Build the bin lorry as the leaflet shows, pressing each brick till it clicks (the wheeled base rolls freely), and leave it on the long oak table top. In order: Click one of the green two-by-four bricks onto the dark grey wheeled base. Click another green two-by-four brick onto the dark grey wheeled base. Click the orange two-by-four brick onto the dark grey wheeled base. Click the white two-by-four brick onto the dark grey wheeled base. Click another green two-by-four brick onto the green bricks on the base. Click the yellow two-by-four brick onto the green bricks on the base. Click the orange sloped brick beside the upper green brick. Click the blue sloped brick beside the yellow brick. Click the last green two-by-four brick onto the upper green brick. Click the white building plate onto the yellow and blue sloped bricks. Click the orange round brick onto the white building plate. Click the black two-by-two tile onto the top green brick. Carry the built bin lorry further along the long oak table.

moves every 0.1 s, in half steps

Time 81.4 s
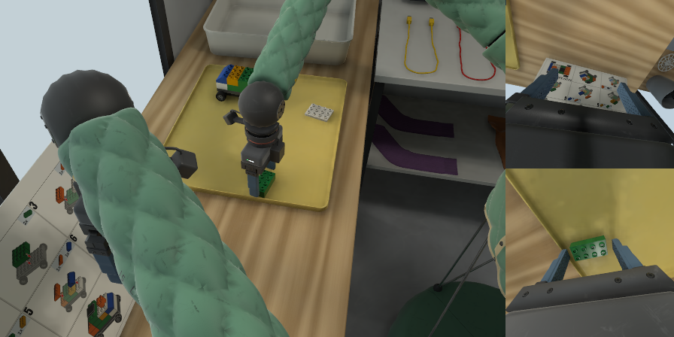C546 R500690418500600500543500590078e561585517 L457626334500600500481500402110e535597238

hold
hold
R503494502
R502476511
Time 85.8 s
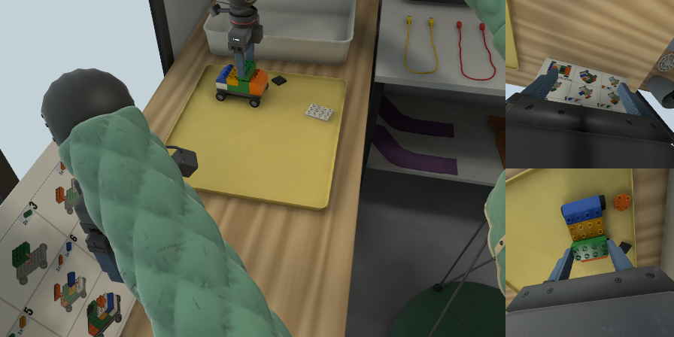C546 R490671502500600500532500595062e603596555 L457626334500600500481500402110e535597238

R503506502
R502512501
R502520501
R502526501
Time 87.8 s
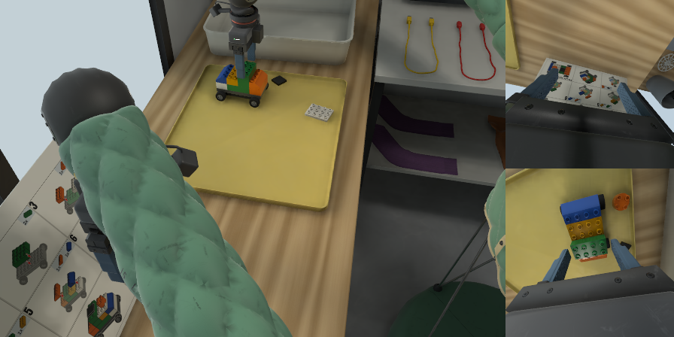C546 R490670502500600500531500595075e604595556 L457626335500600500481500402110e535597238

R541462479500466500500
R570488468500442500500
R585512464500432500500e534522521
R589524462500430500500e532524520
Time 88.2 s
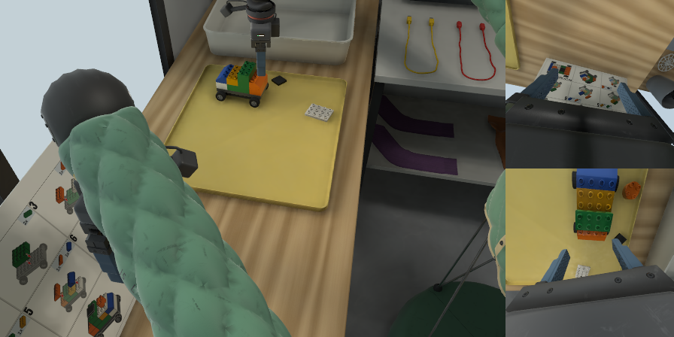C546 R503667497500600500496500600079e612597559 L457626334500600500481500402110e535597238

R588534461500430500500e530528520
R589538459498428499500e528530519
R588540461498428499500
R588542461500428500500
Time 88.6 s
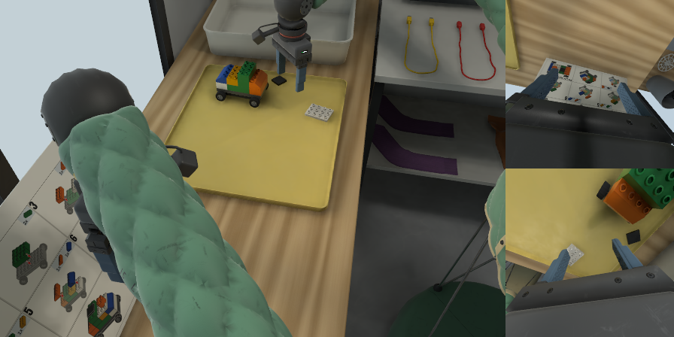C546 R519674490500600500452500588079e621603564 L457626335500600500481500402110e535597238

R582540462500432500500
R571536467501442498500e513520509
R557530474499454497500e507514505
R539520483498470499500e503510502
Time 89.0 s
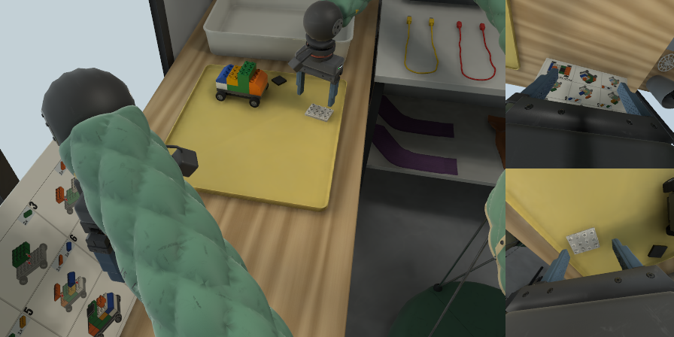C546 R536683482500600500416500554079e627608567 L457626335500600500481500402110e535597238

R520510492500486500500
R508502496500496500500
hold
R501496498
R501500498
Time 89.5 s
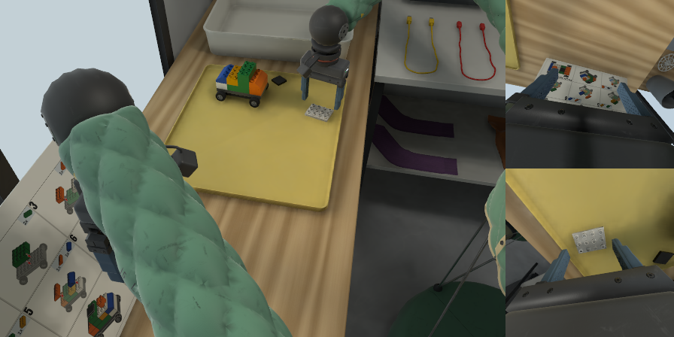C546 R538685481500600500412500548079e628609568 L457626335500600500481500402110e535597238

R501518498
R499536497
R498540499
R500530500
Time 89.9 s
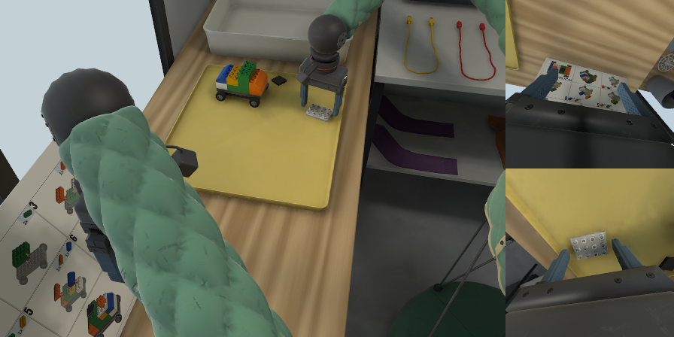C546 R538691481500600500412500548079e626611568 L457626335500600500481500402110e535597238

R501516498
hold
hold
R503496499
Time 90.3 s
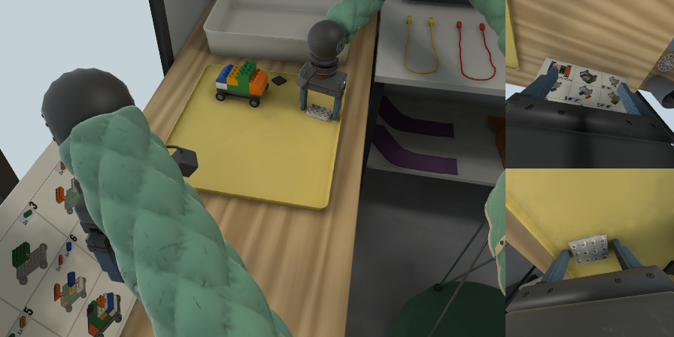C546 R538694481500600500412500548079e625612568 L457626335500600500481500402110e535597238

R503496499500500500471
hold
hold
hold
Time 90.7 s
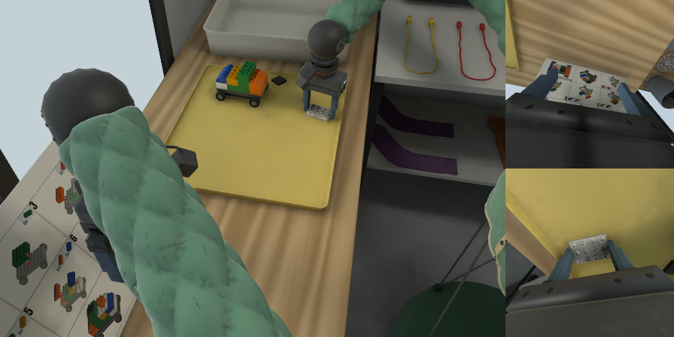C546 R538694481500600500412500548063e626612568 L457626335500600500481500402110e535597238

R500494500
R494472501500504500500
R487448505500510500500e491474492
R468430515500522500500
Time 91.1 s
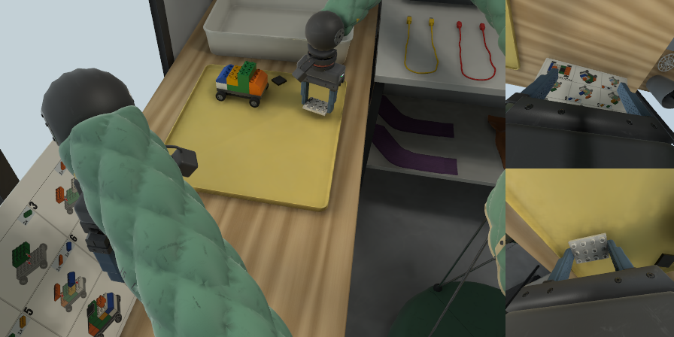C546 R536687482500600500415500553063e626610567 L457626335500600500481500402110e535597238

R451422522500534500500
R436426526500546500500
R428440531502552501500e457462478
R419452534502558501500
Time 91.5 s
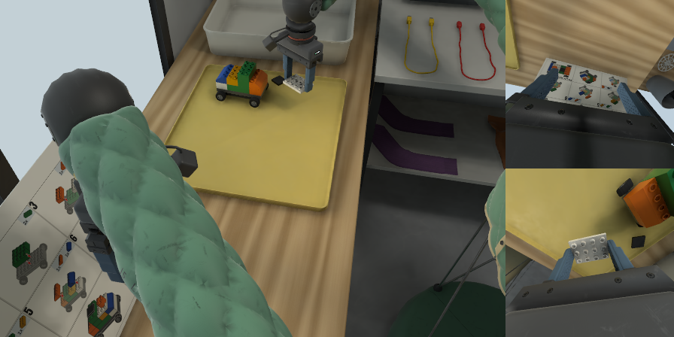C546 R521673488500600500438500578063e622603565 L457626335500600500481500402110e535597238

R413458538502560501500
R410470540500562500500
R411478538502564501500e438476470
R410484540502566501500e433476466
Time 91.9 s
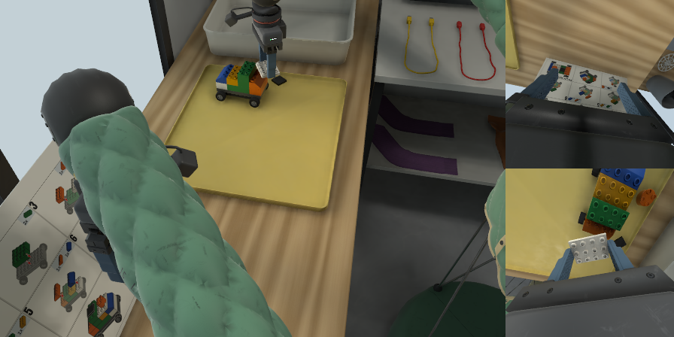C546 R502667496501600500481501598063e612598560 L457626335500600500481500402110e535597238

R411488538502564501500e433480466
R415496539502560501500e432486465
R422502536502554501500e435494467
R440506527501542503500e446498473
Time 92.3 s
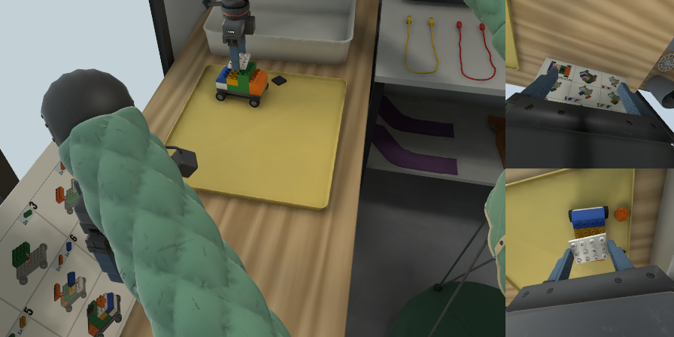C546 R484667504501600500523500597063e601594553 L457626335500600500481500402110e535597238

R463506516501528503500e460502480
R483502508502514501500
hold
hold
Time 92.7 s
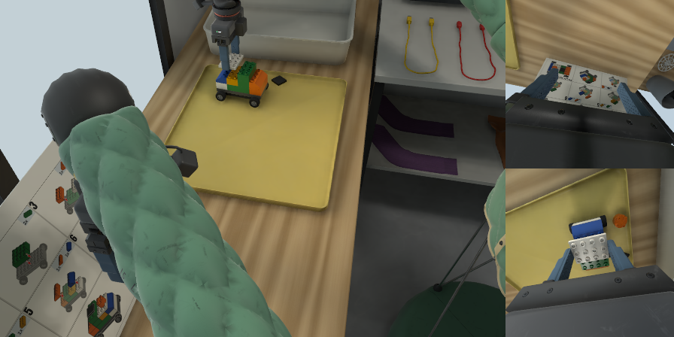C546 R480668505500600500532500595063e597594551 L457626335500600500481500402110e535597238

hold
hold
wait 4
R504506501
R506516499
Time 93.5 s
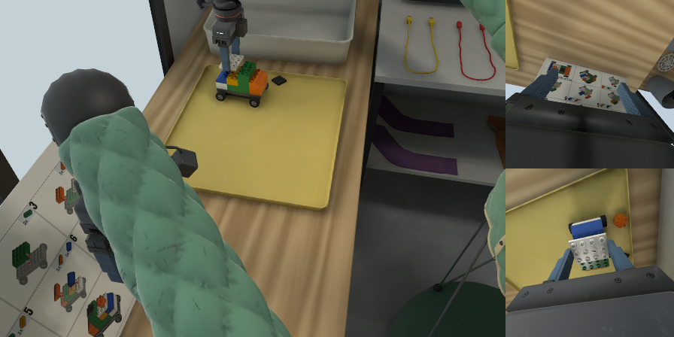C546 R480669506500600500531500595063e597594552 L457626334500600500481500402110e535597238

R506522499
R506522499
R504518501
R503510499
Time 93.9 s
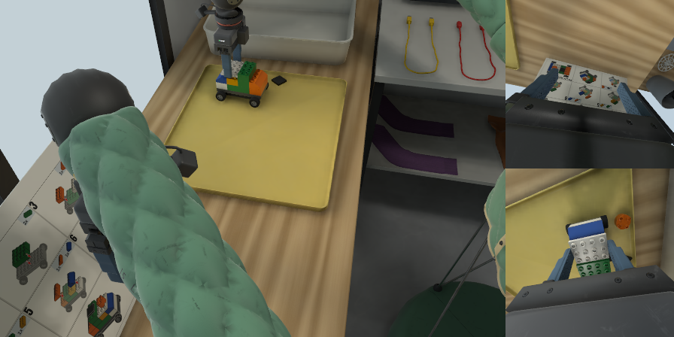C546 R481674506500600500531500595063e597596552 L457626335500600500481500402110e535597238

R503504499
R503502499
R502500497
R501502496
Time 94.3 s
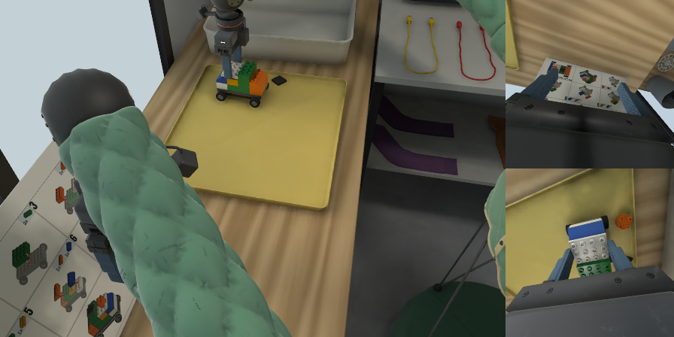C546 R481675505500600500532500595063e597597552 L457626335500600500481500402110e535597238

R501506496
R501512498
R501520498
R501528498
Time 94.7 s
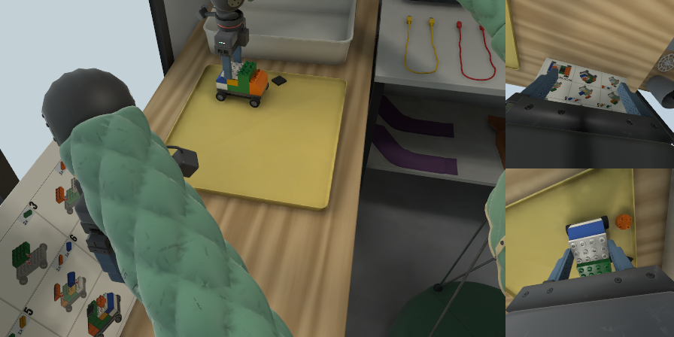C546 R481675505500600501532500595063e597597552 L457626334500600500481500402110e535597238

R501536498
R501542498e480532501
hold
R504534498
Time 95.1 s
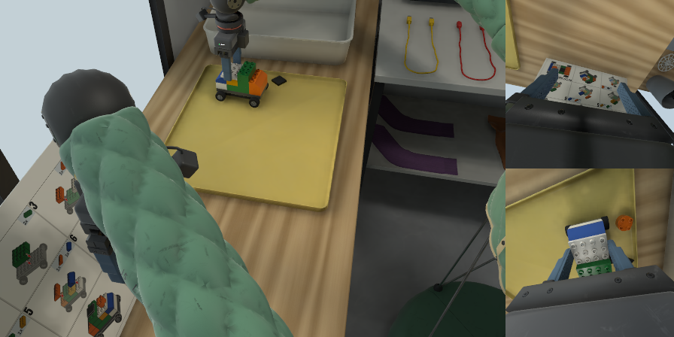C546 R481676505499600501532499595063e596599553 L457626334500600500481500402110e534597238

R504534498498500499500
hold
R504530498498500499506
R504516498
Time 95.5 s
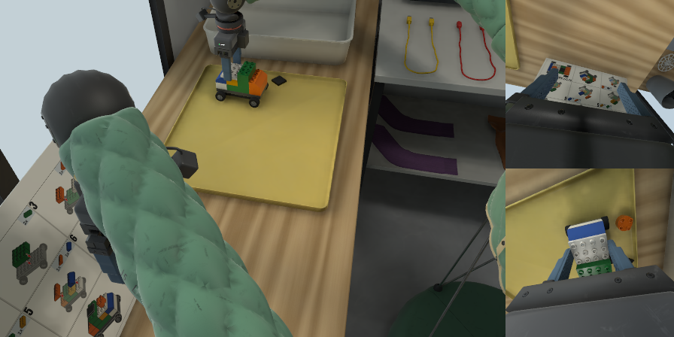C546 R481676505500600501532499595063e596599553 L457626334500600500481500402110e534597238

R504500498498500499512
R505496496
R504484498
R507466500
